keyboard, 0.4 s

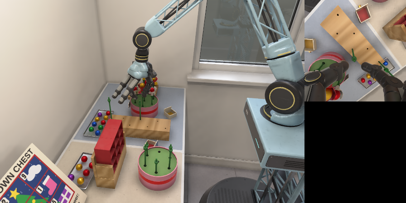R -58 569 937, -7 100 -6, -79 -9 -60, 28, tips 0 -27 175, 30 125 157, 0 24 178, -30 123 158. Base. Camera 786, 0 54 84, 100 0 0

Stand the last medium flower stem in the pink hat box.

> a1 f26 s1
